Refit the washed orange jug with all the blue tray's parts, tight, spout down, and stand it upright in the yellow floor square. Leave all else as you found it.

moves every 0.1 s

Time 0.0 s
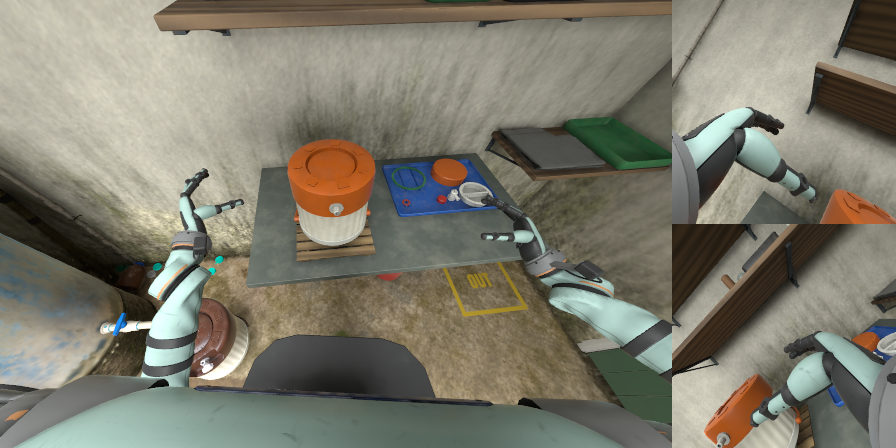C553 R581594324408493538538490592081t513490603i518589604m503590605e631576221 L439585337553507585578536449081t513510603i518411604m503411605e427624223

R499498500 L499499500
R499499500500500499500
R498501502501501496500
R498505505503503490500e499504502
R497509508504505483500e499504504
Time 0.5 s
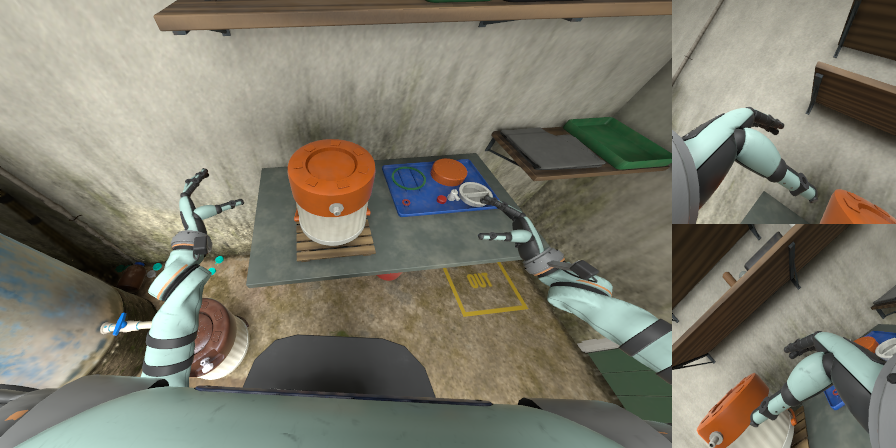C553 R581595325408499540539485591081t513490603i518589604m503590605e631577221 L439585337553507585578536449081t513510603i518411604m503411605e427624223

R496514511505506477500e498506506
R496519513506505471500e498508508
R495522514506504466500e497510509
R494525514506502461500e497510510
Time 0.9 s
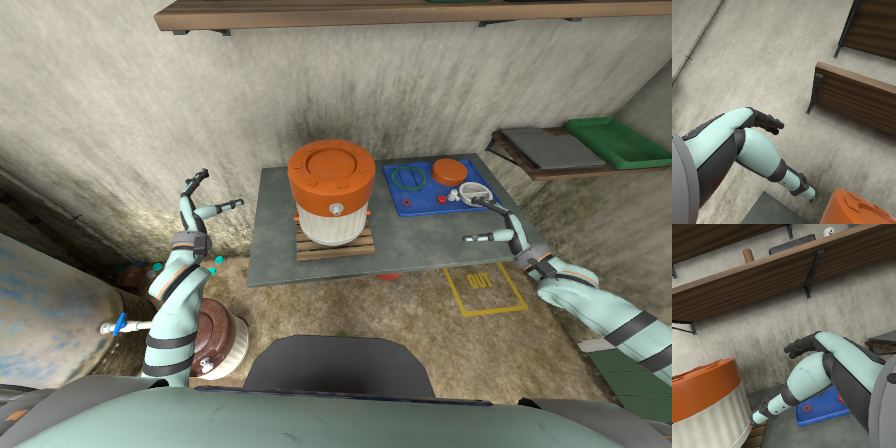C553 R580605331418533548535461585081t513490603i518589604m503590605e630581224 L439585337553507585578536449081t513510603i518411604m503411605e427624223

R493528512506499457500e496510511
R492529510505495455500e496511512
R491528507505490454500e495511514
R491526505505486455500e495510514
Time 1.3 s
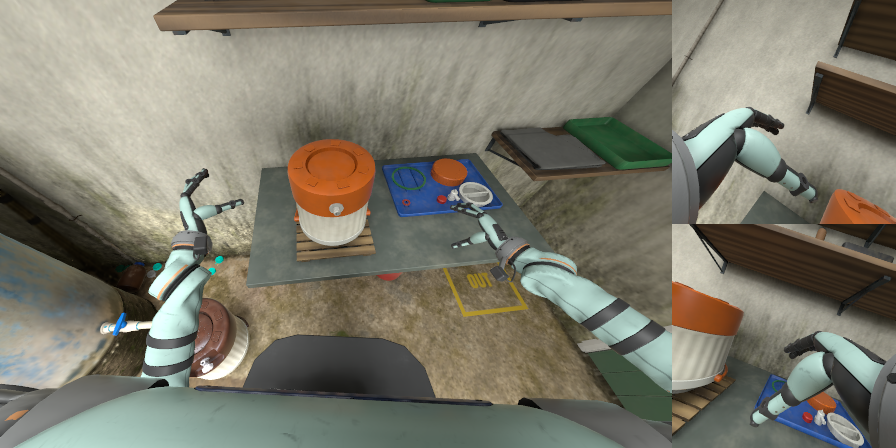C553 R578620335452573548495442582081t513490603i518589604m503590605e628586230 L439585337553507585578536449081t513510603i518411604m503411605e427624223

R489523502505482457500e495509515
R488520501506479460500e495509515
R488516499506477464500e495508514
R489512498506477469500e496505513
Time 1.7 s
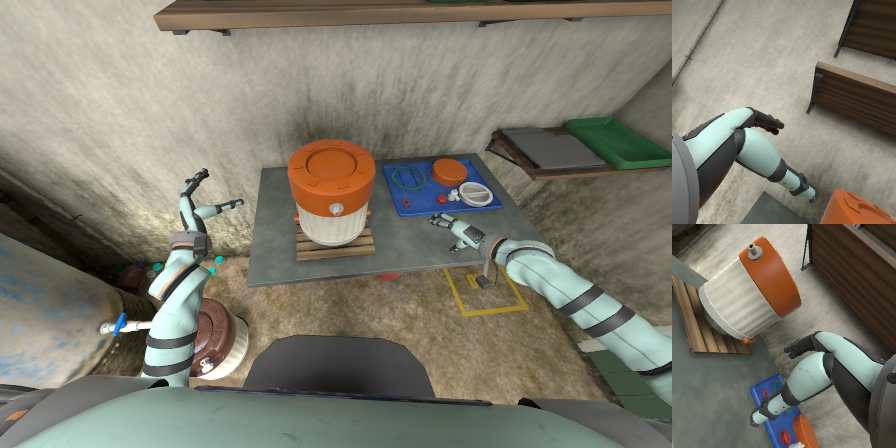C553 R574630336487588547439456566081t513490603i518589604m503590605e625590236 L439585337553507585578536449081t513510603i518411604m503411605e427624223

R490508498506479474500e497504512
R491505498505482480500e497504510
R493503499504486486500e497503507
R495501499502491492500e498501505
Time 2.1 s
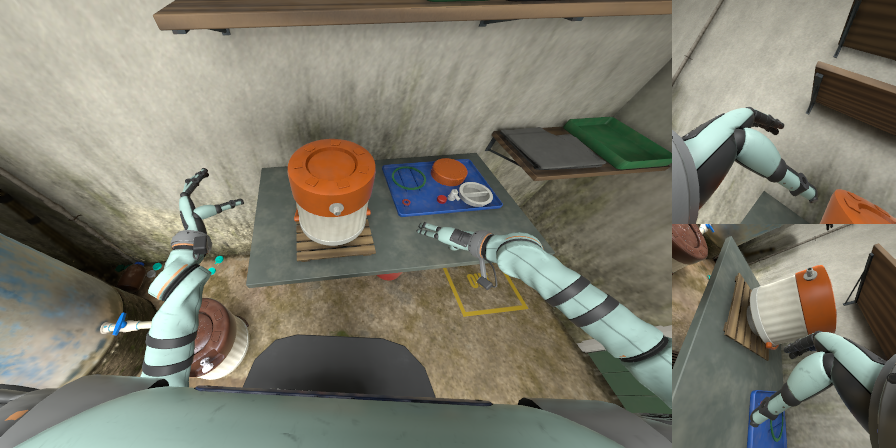C554 R571633335501586552414474544081t513490603i518589604m503590605e624592240 L439585337553507585578536449081t513510603i518411604m503411605e427624223

hold
R499499499500499499500
hold
hold
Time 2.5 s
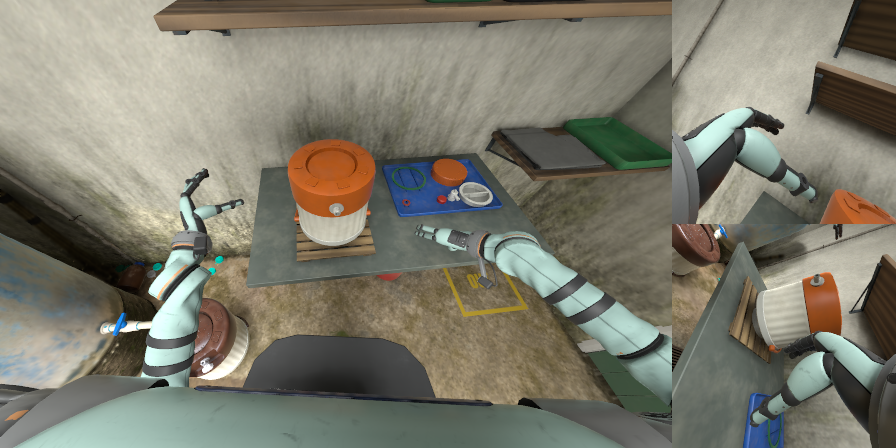C553 R570634335502585553410478538081t513490603i518589604m503590605e624592241 L439585337553507585578536449081t513510603i518411604m503411605e427624223

hold
hold
R500497499
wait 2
R499498500 L512514500497500507500
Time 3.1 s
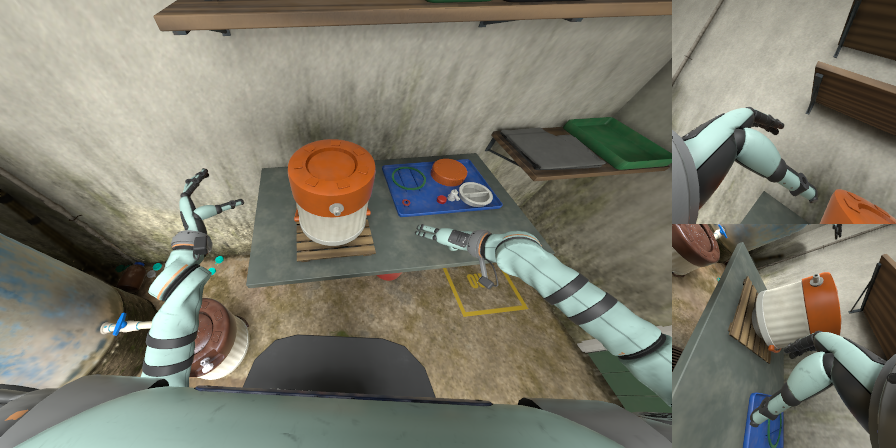C553 R570634335502585553410478538081t513490603i518589604m503590605e624592241 L439585337553507585578536449081t513510603i518411604m503411605e427624223

L525529501495501513500
L530533502494501515500
L530533502493502516500
L530534502493502516500
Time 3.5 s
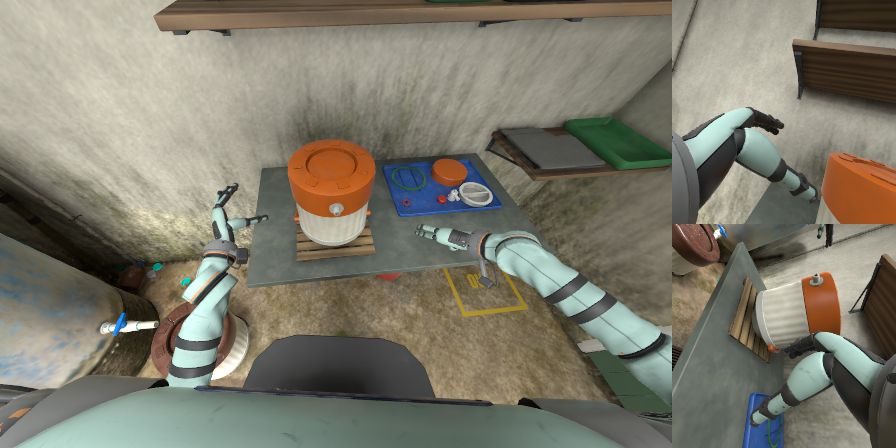C553 R570633335502585553410478539081t513490603i518589604m503590605e624592241 L452600338550526583568548444081t513510603i518411604m503411605e434624220

L529533501494501516500
L529532500494501516500e513501499
L530532500493502516500e510501501
L530532499491502519500
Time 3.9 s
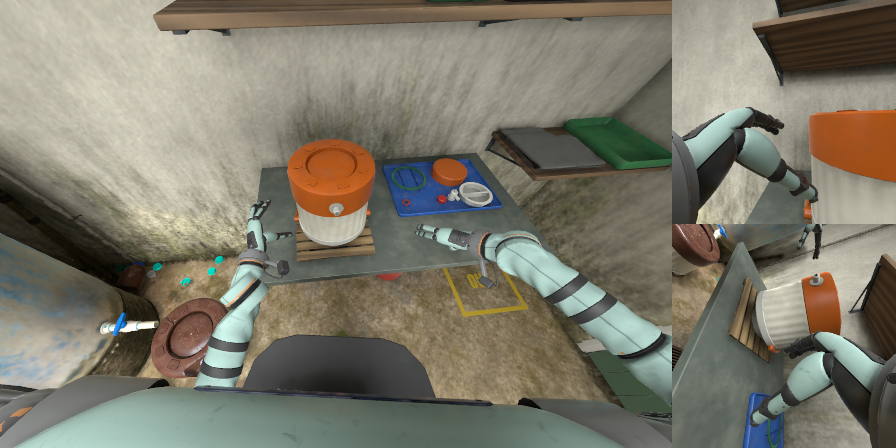C553 R570633335502585553410478539081t513490603i518589604m503590605e624592241 L465615338542545579554557438081t513510603i518411604m503411605e441624220

L531531498490503522500e502501508
L532530498490503524500e491503516
L531530498489503524500e486504523
L531530497489503524500e487504528
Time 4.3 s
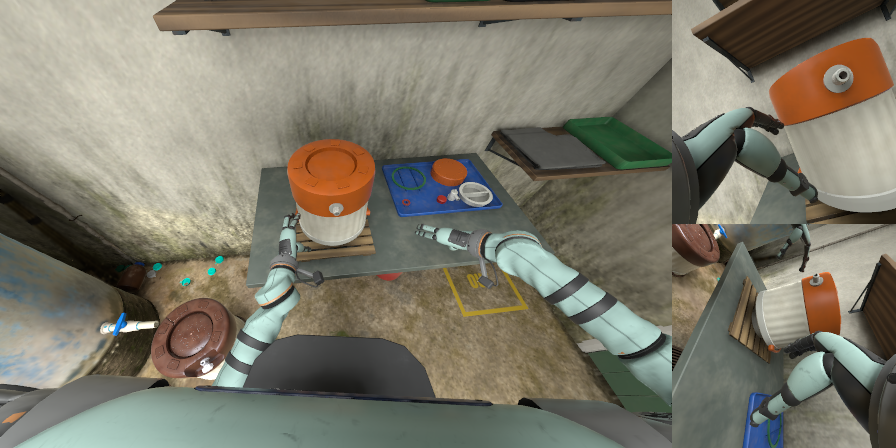C553 R570633335502585553410478539081t513490603i518589604m503590605e624592241 L479630337524569569529562427081t513510603i518411604m503411605e440625226

L531529497490503523500e492503532
L530529498490502522500e499502533
L526527499491502520500e505500531
L515516500494502512500e504499519
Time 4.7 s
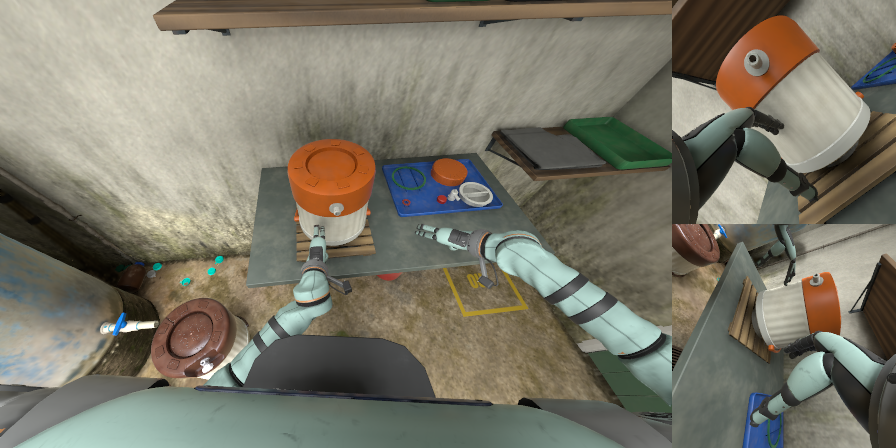C554 R570633335502585553410478539081t513490603i518589604m503590605e624592241 L492644336500581558506558419081t513510603i517412605m503410605e440626239

L504504500497501504500
hold
hold
L499499500i501498499
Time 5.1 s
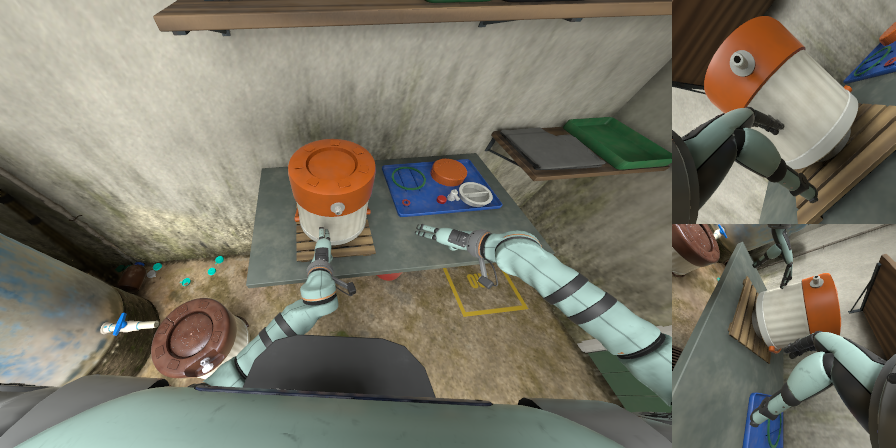C553 R570633335502585553410478538081t513490603i518589604m503590605e624592241 L493646336497583556503556417081t513510603i518412605m503410605e440626241

Le488499513
Le477497527
Le476495532
Le479493530
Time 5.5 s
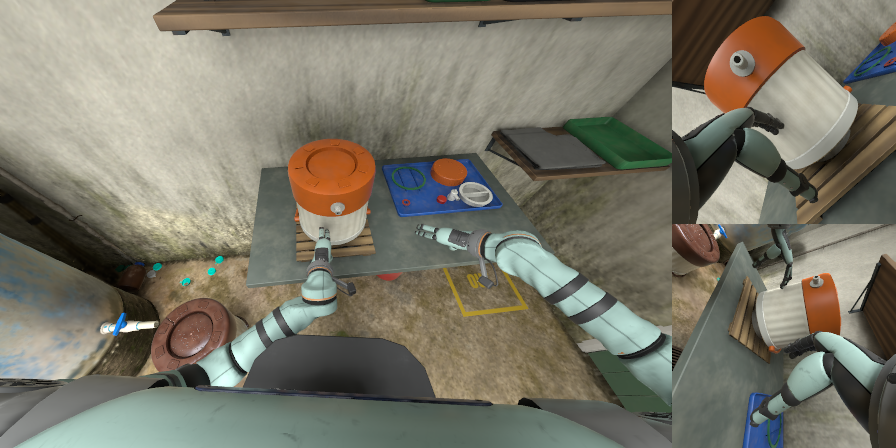C553 R570633335502585553410478538081t513490603i518589604m503590605e624592241 L493646336497583556503556417081t513510603i518411604m503410605e432625250

Li500498499e488494520
hold
hold
hold
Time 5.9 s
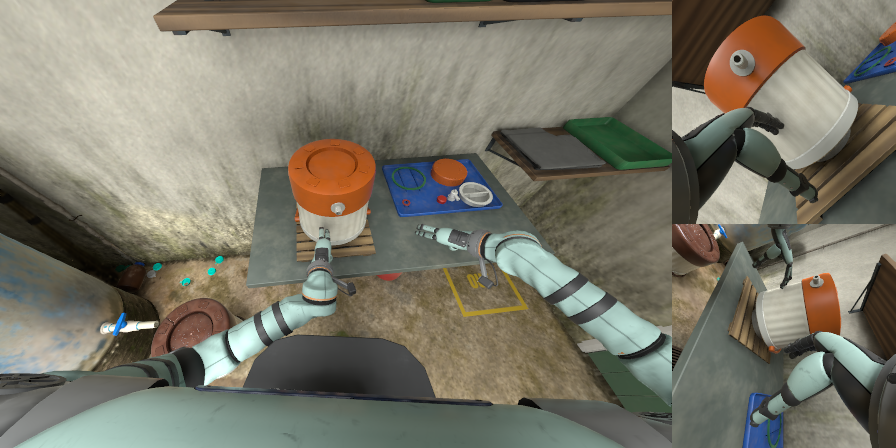C553 R570633335502585553410478538081t513490603i518589604m503590605e624592241 L493646336497583556503556417081t513510603i518412604m503410605e429624255

B495498500
L499499500 B485494501
Li500501500 B473489502
Li500501501 B461484502
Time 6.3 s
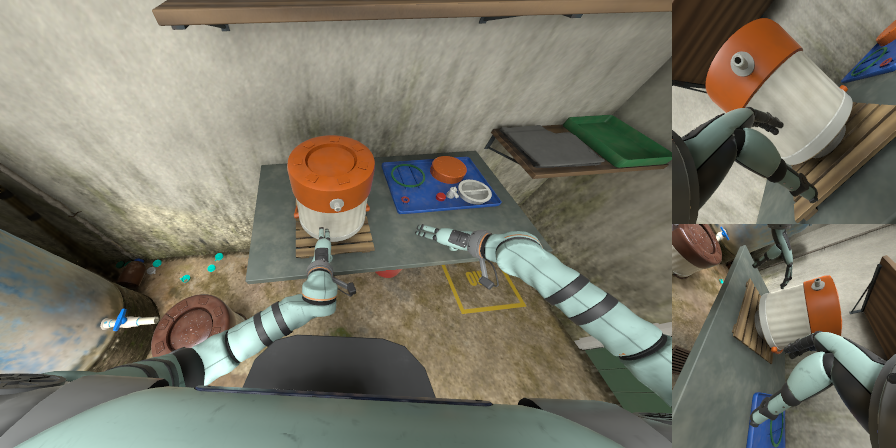C554 R571634334502585552410479539081t513490603i518589604m503590605e625591237 L493647334498583555504555417081t513510603i518410603m503410605e430623251

B452481502
B447478503
B444477503
B444477503
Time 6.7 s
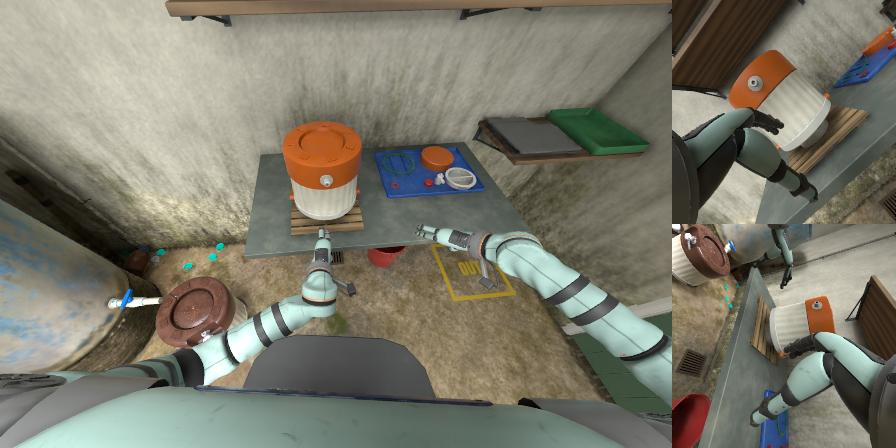C553 R570633335502585553410478538081t513490603i518589604m503590605e624592241 L493646336498583556503556417081t513510603i518411604m503410605e429624255

B448479503
B455482503
B464485502
B474489501
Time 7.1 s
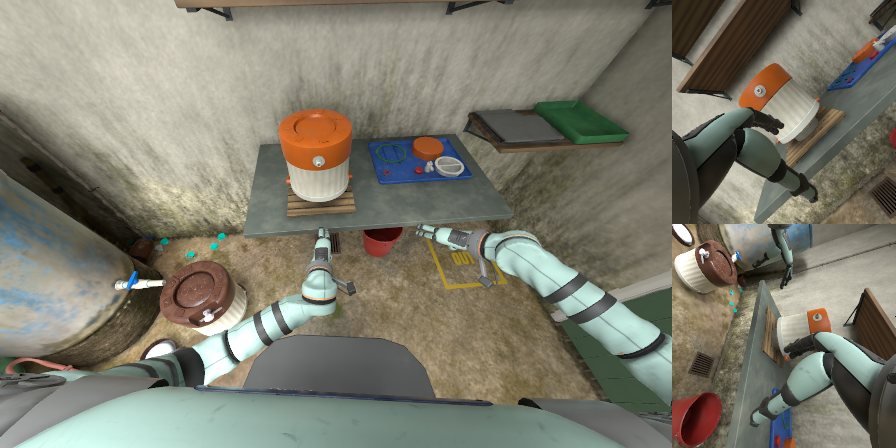C553 R570633336502585553410478538081t513490603i518589604m503590605e623592243 L492646337497583556503556417081t513510603i518411604m503410605e429624257

B486495501
B498497501
B508495501
B515490502
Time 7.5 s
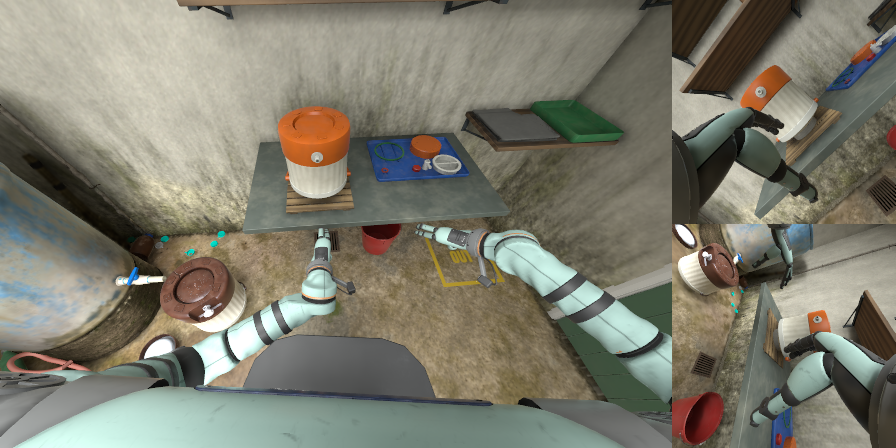C553 R570633336502585553410478538081t513490603i518589604m503590605e624592243 L493646337498583556504556417081t513510603i518411604m503410605e430624257

B521485503
B527480504
B534476505
B539472506
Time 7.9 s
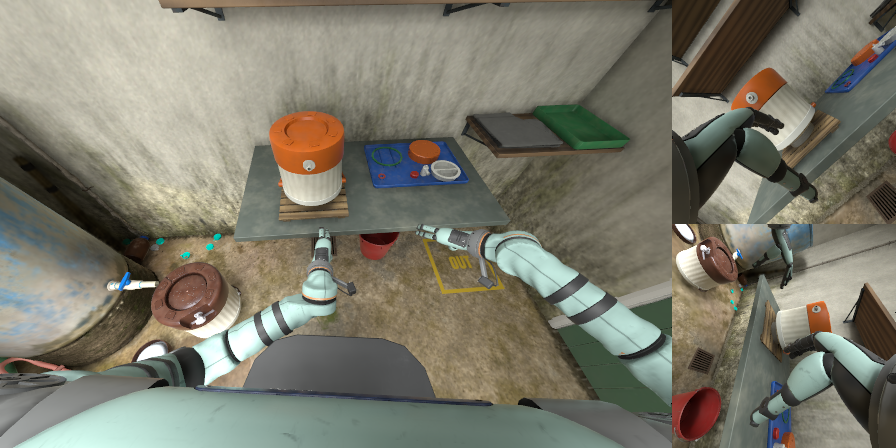C553 R570633336502585553410478538081t513490603i518589604m503590605e624592242 L493646337498583556504556417081t513510603i518411604m503410605e430624256

B544468507
B548465507
B551463508
B553462508
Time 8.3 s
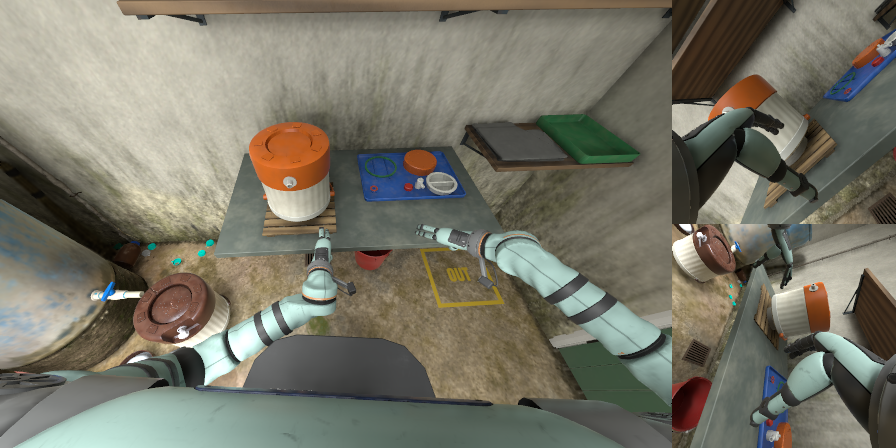C553 R570633335502585553410478539081t513490603i518589604m503590605e624592241 L493646336498583556504556417081t513510603i518411604m503410605e430624255

B555460508
B556460509
B556460509
B554460508
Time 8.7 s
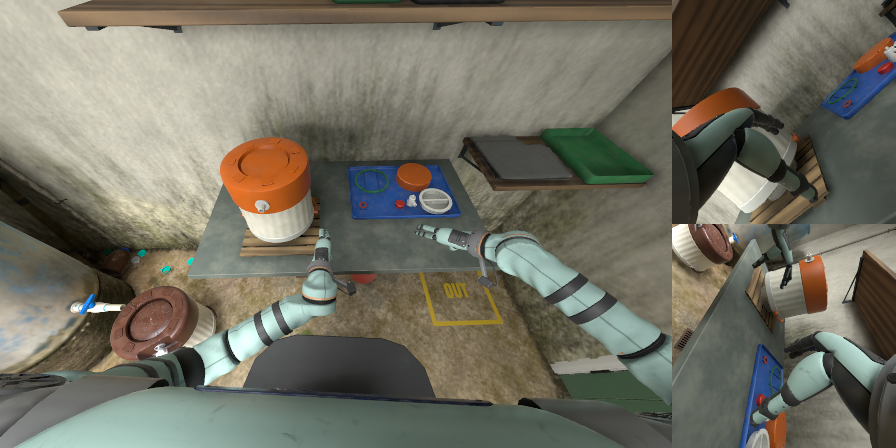C553 R570634335502585553410478538081t513490603i518589604m503590605e623592241 L493646336497583556503556417081t513510603i518411604m503410605e429624255

R498498499 B552462508
B549465508
B545467507
B541470506
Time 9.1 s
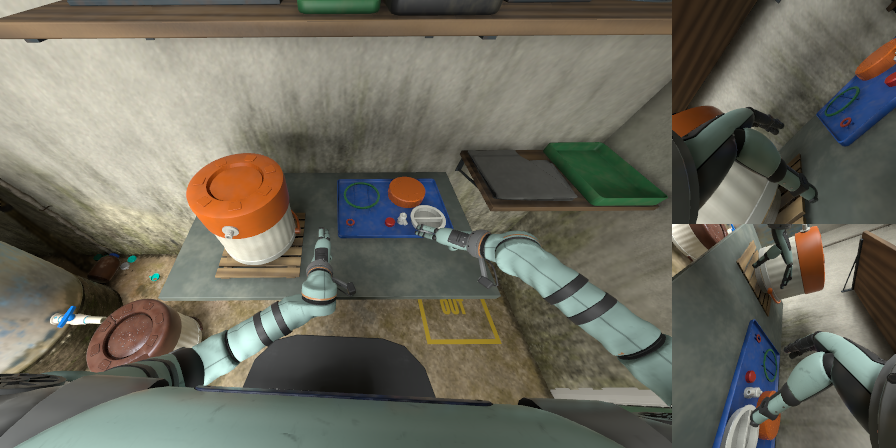C554 R570634335502585553410478538081t513490603i518589604m503590605e623592240 L492646336497583556503556417081t513510603i518411604m503410605e428623254

B536474505
B530479504
B523483504
B516488503
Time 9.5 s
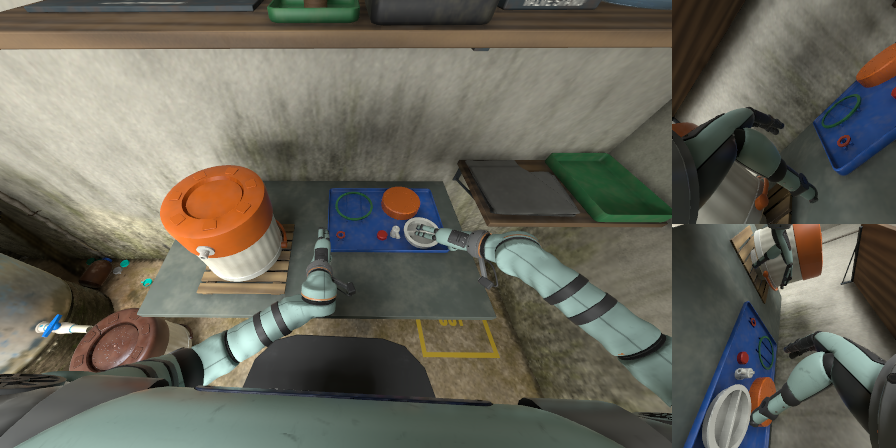C554 R570634334502585552410478539081t513490603i518589604m503590605e623592239 L492646335497583556503556417081t513510603i518411604m503410605e428623253

B510493502
hold
hold
B500499500
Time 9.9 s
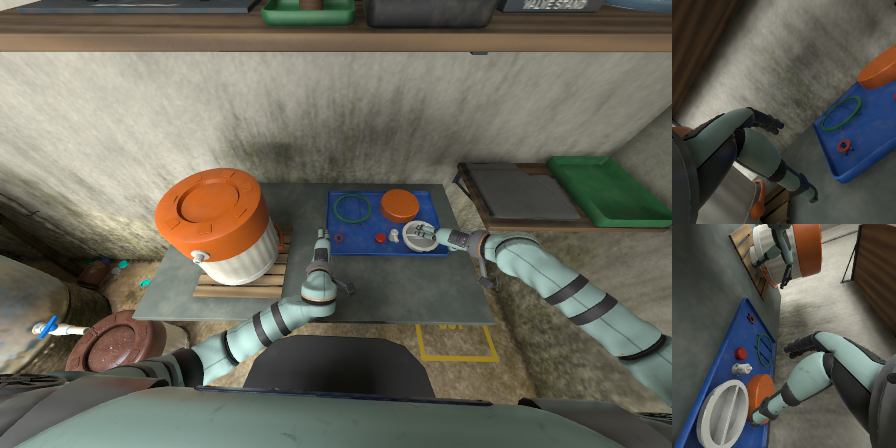C554 R570633335502585553410478538081t513490603i518589604m503590605e623592240 L492646336498583556504556417081t513510603i518411604m503410605e429624254

B502499500
B503498500
B503497500
B504497501
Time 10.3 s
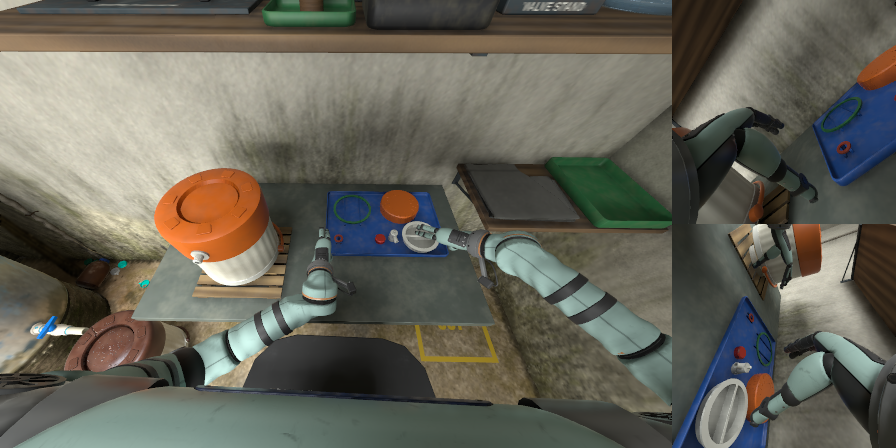C554 R570633335502585553410478539081t513490603i518589604m503590605e624592241 L493646336498583556504556417081t513510603i518411604m503410605e429624255

B505497501
B505496501
B506496501
B506496501
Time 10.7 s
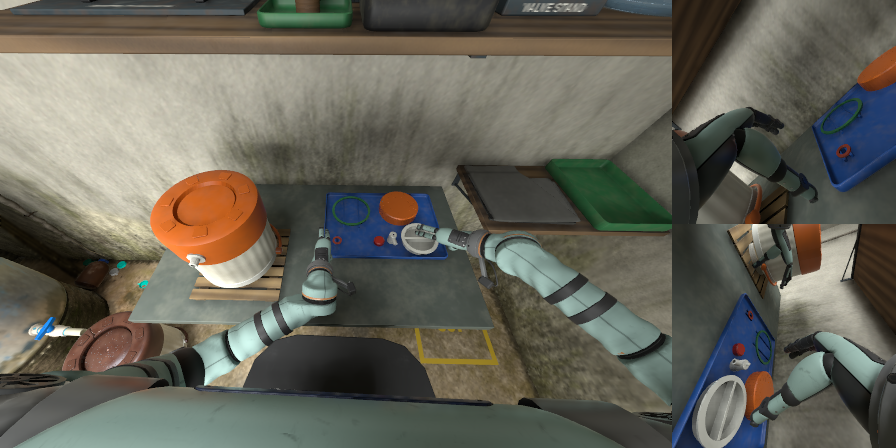C553 R570633335502585553410478538081t513490603i518589604m503590605e624592242 L493646336498583556504556417081t513510603i518411604m503410605e430624255

B507495501
B507494501
B508494501
B508494501
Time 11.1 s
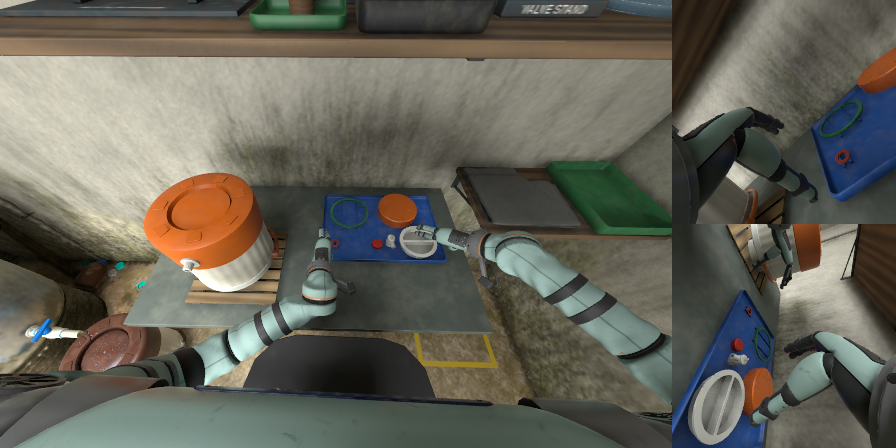C553 R570633335502585553410478539081t513490603i518589604m503590605e624592241 L493646336498583556504556417081t513510603i518411604m503410605e429624255

B508494501
B508494501
B509494501
B509494501
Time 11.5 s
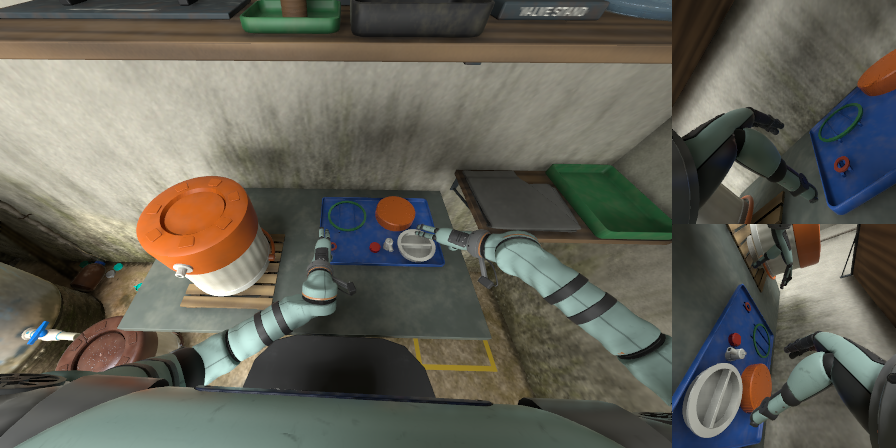C553 R570633335502585553410478538081t513490603i518589604m503590605e624592241 L493646336498583556504556417081t513510603i518411604m503410605e429624255

B508494502
B508494502
B508494501
B508494501
